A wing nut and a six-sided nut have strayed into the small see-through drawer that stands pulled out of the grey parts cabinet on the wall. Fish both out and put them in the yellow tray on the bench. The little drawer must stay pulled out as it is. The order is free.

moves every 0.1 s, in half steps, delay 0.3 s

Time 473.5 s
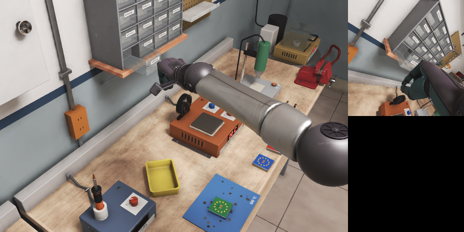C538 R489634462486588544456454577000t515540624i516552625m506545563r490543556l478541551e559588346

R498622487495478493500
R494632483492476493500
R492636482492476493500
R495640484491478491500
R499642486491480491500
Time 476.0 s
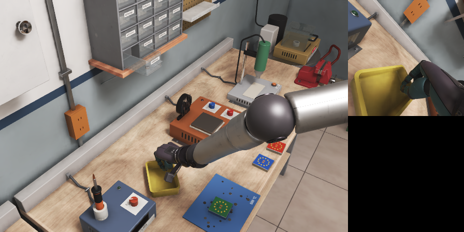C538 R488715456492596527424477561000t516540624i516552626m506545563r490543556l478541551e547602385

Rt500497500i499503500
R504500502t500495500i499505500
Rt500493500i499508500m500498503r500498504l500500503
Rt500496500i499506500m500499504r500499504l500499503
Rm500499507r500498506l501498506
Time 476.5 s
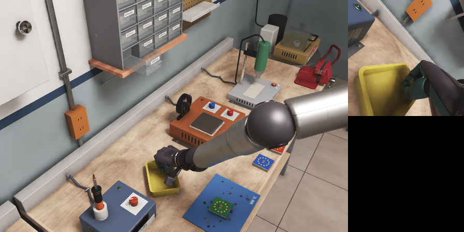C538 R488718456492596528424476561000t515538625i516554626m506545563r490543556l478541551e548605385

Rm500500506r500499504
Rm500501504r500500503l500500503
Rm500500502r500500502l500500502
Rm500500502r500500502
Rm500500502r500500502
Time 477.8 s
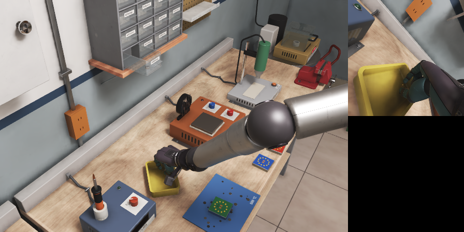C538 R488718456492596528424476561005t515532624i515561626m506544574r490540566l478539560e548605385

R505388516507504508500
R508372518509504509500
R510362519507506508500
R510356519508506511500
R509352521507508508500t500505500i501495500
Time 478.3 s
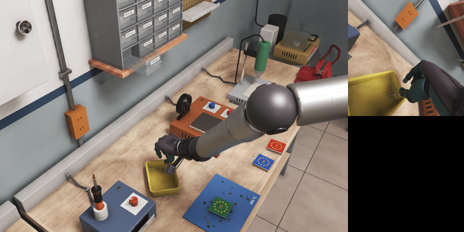C538 R489703458488594531426470561005t515532624i515561626m506544574r490540566l478539560e546592383

R510352519507508508500t500504499i501495499
R510352519507508508500t499504500i500496500
R511352517507510508500t500503499i500496499
R513352518507510508500t500501500i500499500
R513352514507512508500t500503499i500496499
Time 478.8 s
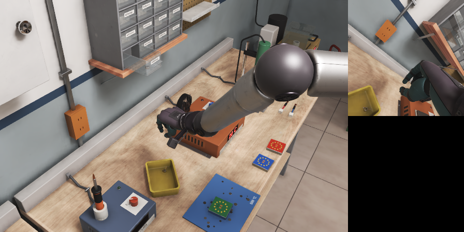C538 R490675462483592536431463562000t516536624i516558625m506544574r490540566l478539560e546569380

R515352515505514507500t500498500i500501500
R514352512505514507500t500502499i500497499
R513352514504516505500t500499501i500502501
R510352515503518504500
R504354518497520501500
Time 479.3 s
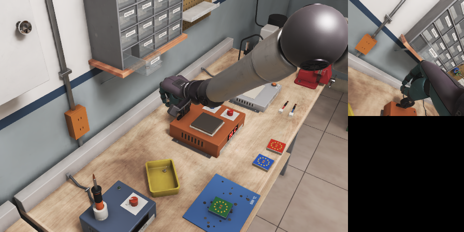C538 R491646465481589542438456565000t515539623i516554625m506544574r490540566l478539560e553550374

R484372530490518497500e501550444
R460398544482514492500e480552496
R448432556477510487500e465540542
R449460559478508486500e461526570
R462478548482504488500e469514569
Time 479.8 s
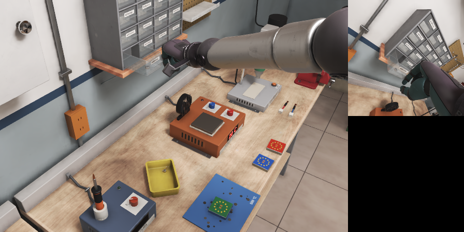C538 R492618469485589544447455572000t515538624i516556626m506544574r490540566l478539560e559548359

R474486534485502490500
hold
R496496511
hold
hold
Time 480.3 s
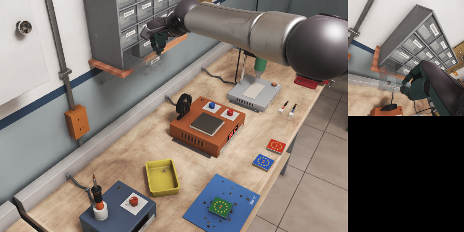C538 R483609478494595532448470580000t515538624i516556626m506544574r490540566l478539560e553553369

hold
hold
R490500510497506496500
R476504519496514491500
R464516528494522485500
R462532532494524483500
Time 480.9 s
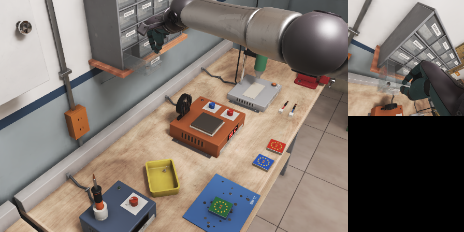C538 R482609479495595530447472580000t515538624i516556626m506544574r490540566l478539560e552553372

R469542526494524485500
R478546522497520489500
R487546516498514492500
R491544511498510495500
R495540509497508496500
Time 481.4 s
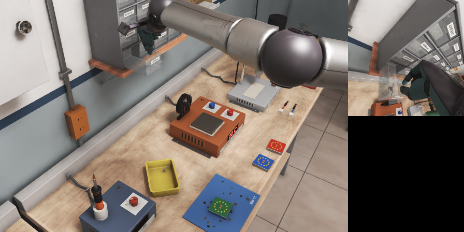C538 R476613484507596526456480587000t515538624i516556626m506544574r490540566l478539560e547565381

R496536507
hold
R501512503500502500500
hold
hold
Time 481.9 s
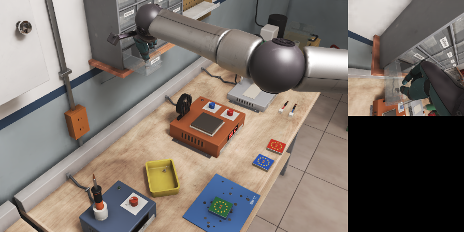C538 R474621486513596524462483591000t515538624i516556626m506544574r490540566l478539560e545573389

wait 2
R504500500
R504504500
R504506500
R504508502
R504510502
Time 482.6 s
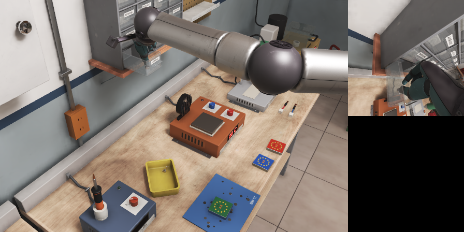C538 R473623486514596524463483591000t515538624i516556626m506544574r490540566l478539560e545574389

R504498502t500499500
hold
hold
hold
hold
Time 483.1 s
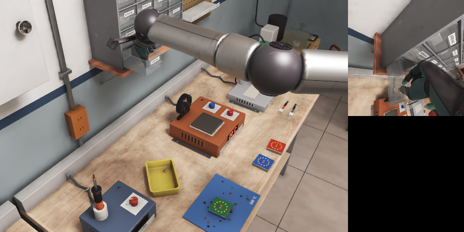C538 R473624486514596524463483591000t515538624i516556626m506544574r490540566l478539560e545575389

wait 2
R504500502
R504502502
R504506502
R504506500501500498500
R504506500
R504506500
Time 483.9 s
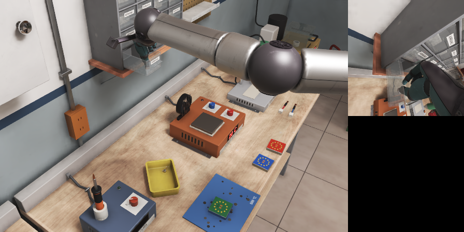C538 R474624486514596524463483591000t515537624i516556626m506544574r490540566l478539560e545574389

R504498502
hold
Rt501498501
hold
hold
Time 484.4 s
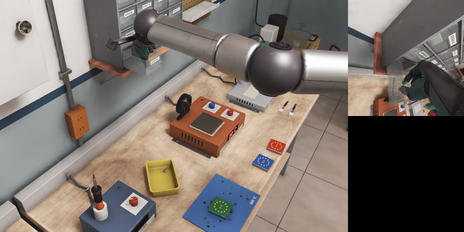C538 R474624486514596524462483591000t514538624i516556626m506544574r490540566l478539560e545575389

hold
hold
hold
R502500501500496504500
R500498500500492509500
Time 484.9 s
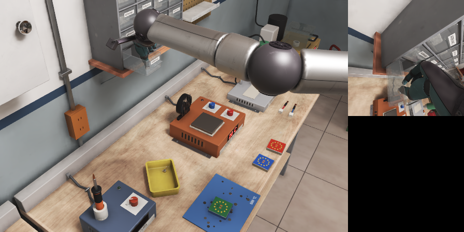C538 R474624486514596524463483591000t515537624i516556626m506544574r490540566l478539560e545575390

R497498501499488513500
R496498503498486515500
R496498503500484516500
R496498503500484516500
R495500502500482516500t501499500
R495498502500484516500
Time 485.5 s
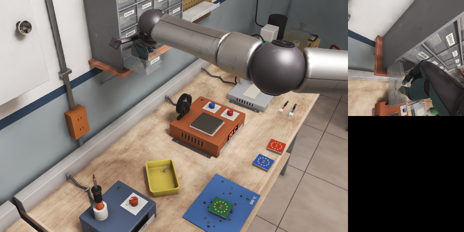C538 R473624486508597524459481589000t515537624i516556626m506544574r490540566l478539560e545573387

R495500502502484517500
R495500502502484517500
R495500502501484519500
R495500502499484518500t501498501
R495500502499484518500
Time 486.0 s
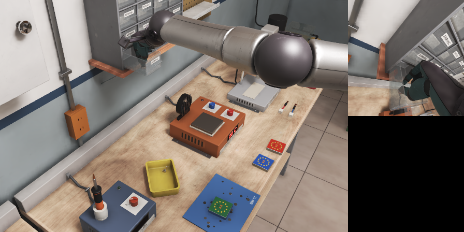C538 R470624487495597525451476584000t515538624i516556626m506544574r490540566l478539560e546567385

R496500500499486518500
R498500499500488516500
R498500499499490513500
R500494500
R502488501500496504500t501497501
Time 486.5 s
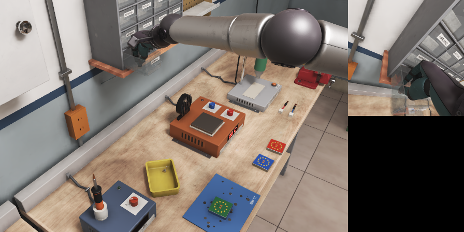C538 R468624487480595524446469578000t515538624i516556626m506544574r490540566l478539560e548557388

R507480499499494502500
R514476496500492500500t500499500
R521470495499488497500t499501499
R523468495497486496500
R527464492498480495500
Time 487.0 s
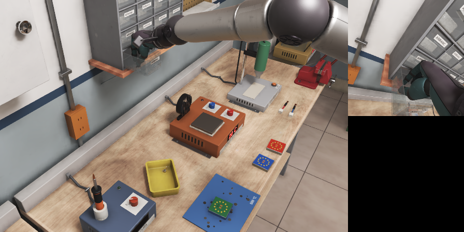C538 R467623486474594523444466575000t516536625i516556626m506544574r490540566l478539560e551549393

R530462491498476495500
R536460488499468493500
R540458486500460491500
R541458484500456491500e595428610
R538462485500454491500e589446599
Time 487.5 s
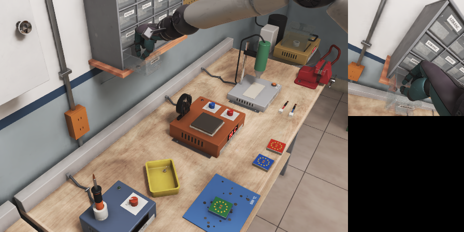C538 R471617485474595519435468569000t515537624i516556626m506544574r490540566l478539560e559534402

R534472484501460494500e574464582
R530480487501466494500
R524488490502474496500
R517490494501480498500
hold
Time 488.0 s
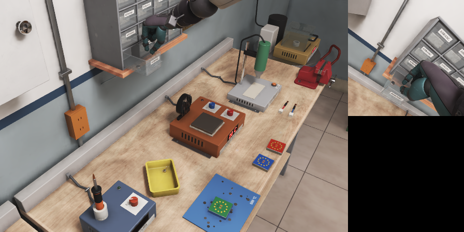C538 R479610482476596513417473549000t515537624i516556626m506544574r490540566l478539560e577520422

hold
hold
hold
hold
hold
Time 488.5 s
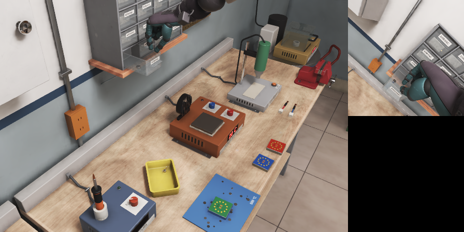C538 R481609480476597511411474537000t515537624i516556626m506544574r490540566l478539560e583518428

hold
R504500497
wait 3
Ri500501500
Rt500495501i499508501
Rt499481503i498523503
Rt500466502i499536501
Rt500463499i499533498
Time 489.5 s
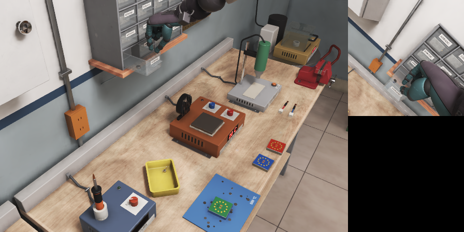C538 R482609480476597510411474537000t515537624i516556626m506544574r490540566l478539560e583518429

Rt501473497i501521497
Rt500483496i500514496
hold
hold
Rt500503501i500498501
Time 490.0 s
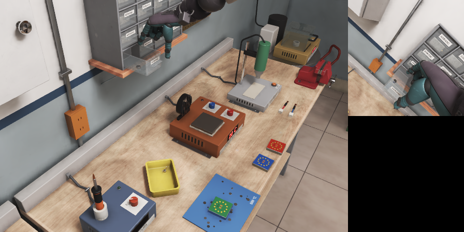C538 R482609480476597510411474537060t515496625i515598626m506544574r490540566l478539560e583518429

Rt500515501i500488501
R502498501501498498500t500515500
Rt500511497i500490495
R502500501504498497500t500508493i500491488
R503500499505498498500t501511486i501489483
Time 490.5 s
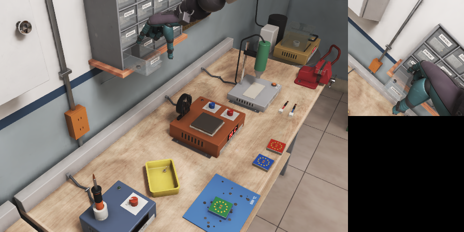C538 R482609480476597510411474537061t515494625i515597626m506544574r490540566l478539560e583518429

R503500499506496497500t501510485i501490487
R503498499506496497500t501510490i501491494
R502498501506494497500t501511496i501491499
R500500500507494495500t501512499i501488500
R501500503509494496500t501509499i501495500
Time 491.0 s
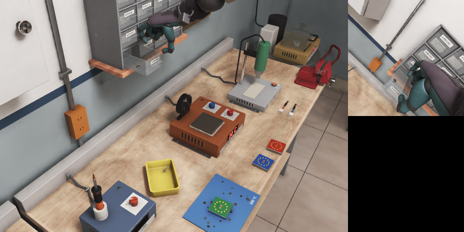C538 R482609480478597512410475535031t516515611i516577609m506544574r490540566l478539560e583518428

R499500502509494496500i501495500
R499500502509494496500t500504500i500497500
R499500502510494494500t499495500i500497499
R499500502512492495500t500499499i501494498m500500498r500501498l501500498
R499500502512492495500t500502500i500499500m499500500r500500501l501500500
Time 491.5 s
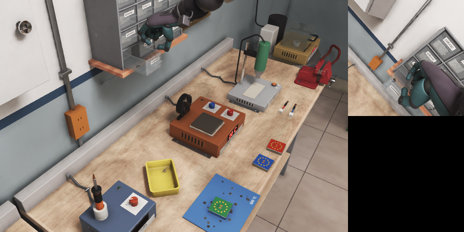C538 R481609481480597517408476530010t518529606i518565608m506544574r490540566l478539560e581519426

R497502501512492495500m500500501r500500501
R496502503512492495500t500499500i500501500l500500501
R496502503512492495500t500501499i500497499m500500499r500500499l500500499
R495502504514490496500t500502500i500501500m499500500r499500500l500499500
R495502504514490496500i500501501m500500501l500500501
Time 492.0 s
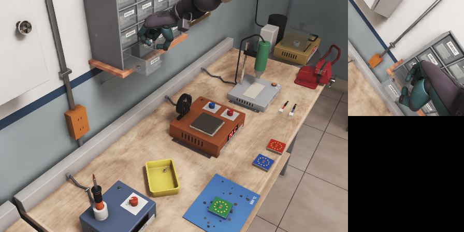C538 R481609481483596523406477524007t517531607i518561608m506543574r490540566l479539559e580519425

R495504504514490496500m500500501r500500501l500500501
R494504506514492496500
R495504504514490496500
R493506505514490496500
R493506505514490496500
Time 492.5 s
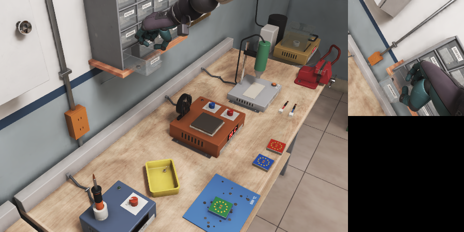C538 R479610482484594530404479516005t517532606i518561608m506543574r490540566l479539560e578520425

R492506507514492496500
R492506507515490497500
R491506509514490499500
R491508509513490498500
R491510509513492498500
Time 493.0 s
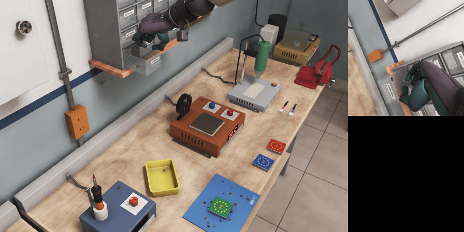C538 R477612484485591538402481508005t517533606i518562608m506543574r490540566l479539560e577522426

R487512507513492498500
R486510508513492498500
R486510508512492500500
R492508507
hold
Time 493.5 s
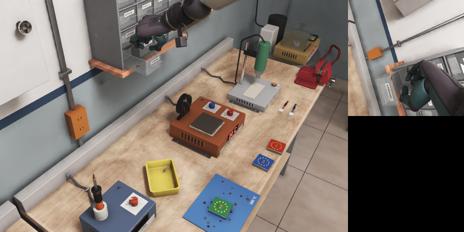C538 R475613486484588545402482500005t517533606i518562608m506543574r490540566l479539560e575524428

hold
hold
hold
R504502502500498500500
R503506504499496502500
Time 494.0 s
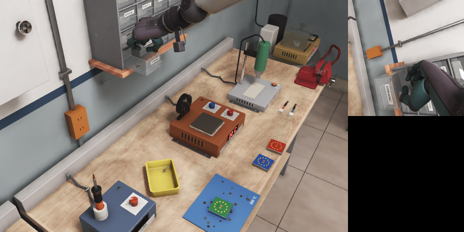C538 R473615487483586549402483496005t517533606i518562608m506543574r490540566l479539560e575527430

R503510504495494504500
R500512504493494505500
R502512505493492505500
R500510504490494506500
R502512505490494506500
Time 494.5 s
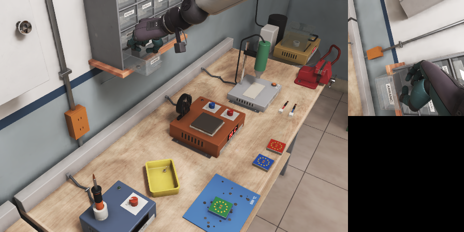C538 R472616487481586548402482494005t517533606i518562608m506543574r490540566l479539560e576527433

R500512504490496506500
R499512506491496504500
R499512506489498503500
R498512504489500503500
R500512504489502503500
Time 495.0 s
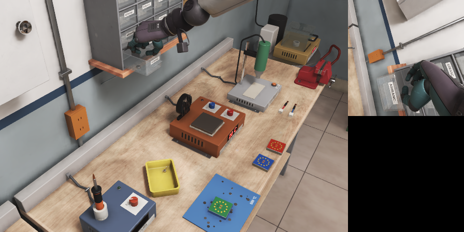C538 R472619488476588541403478491005t517533606i518562608m506543574r490540566l479539560e580531442

R499512502490504501500
R498512504492504502500
R495512504492504502500
R495512504490500506500
R497512505490498506500
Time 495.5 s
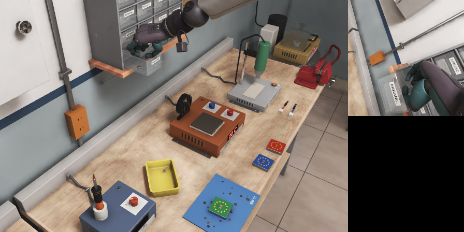C538 R471622489475590535403476494005t517533606i518562608m506543574r490540566l479539560e581535446

R500512509493496505500
R500512509
R500514509500500500500
R500516509504504497500t501499500
R500518512506506494500
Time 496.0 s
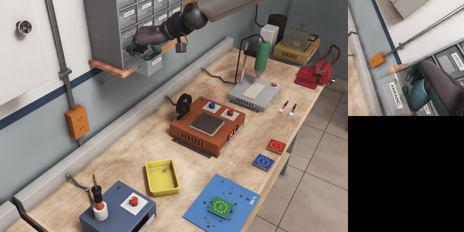C538 R470624489472591530404473495005t517533606i518562608m506543574r490540566l479539560e582538450

R500518512507508492500
R503510511507510492500
R504502509506512494500t499499500
R503504506504512493500
R504502505504514493500
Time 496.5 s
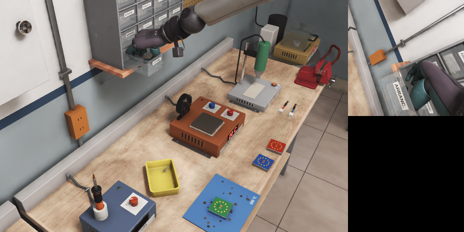C538 R469627490476591534403475498005t519532606i518562608m506543574r490540566l479539560e578539448

R503502504504514493500
R502500501504514493500t499500500
R501500498502514492500
R502500496502514492500
R500500496501516494500
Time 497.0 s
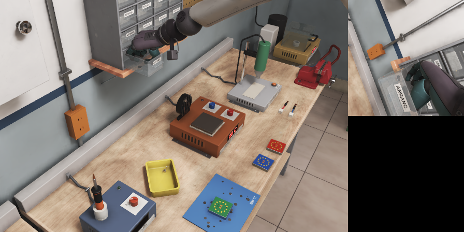C538 R470628492484591539402480506006t518532606i518562608m506543574r490540566l479539560e572537438

R499500497501516494500r500500499
R499502497500516496500
R499500497502516496500
R499502497500514496500
R501500498500512496500
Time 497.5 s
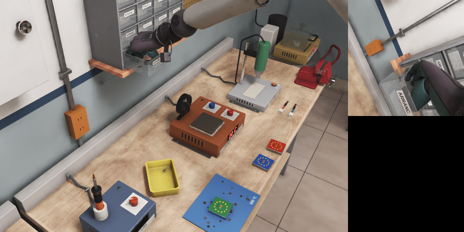C538 R470629491491591541403483516006t517532606i518562608m506543574r490540566l479539560e564538426

R503498499500508496500
R503498499t501500500
Rr500501500
hold
hold
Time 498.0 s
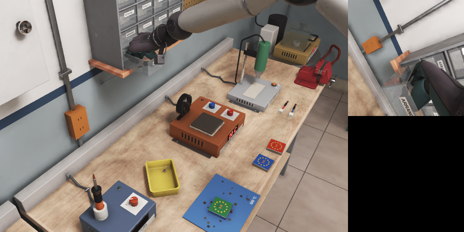C538 R470629491496590542404484524005t517532606i518562608m506543574r490540566l479539560e558541416

Rt500497501i499503500
R503498499499504497500t500496501
R504498497497506496500r499500501
R504498497496510495500t500497501
R503498495493510496500r500499500
R503498495493512496500t500498500
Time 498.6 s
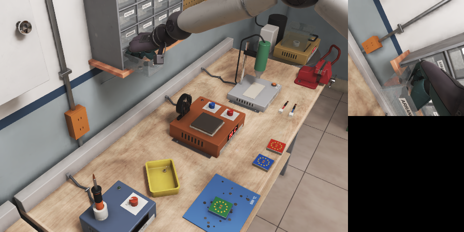C538 R470629491497591542404485525008t518531606i518564608m506543574r490541566l479539560e557542414

R503498495493512496500e479530463
R504498497494512494500t500500499
R502498496494512494500t500501500
R502498496493510496500t500502500
R502498496490510497500
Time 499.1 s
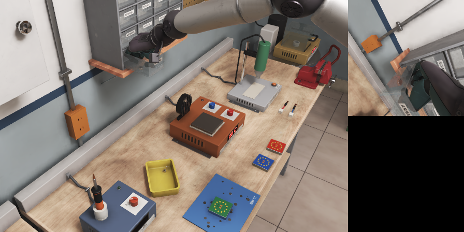C538 R470629490501592539406487532011t517528607i517564608m506543574r490540566l479539560e554545408

R502498496490510497500
R502498496489510496500i500500499
R503498495488508498500
R503498495488506498500
R503498495487506499500
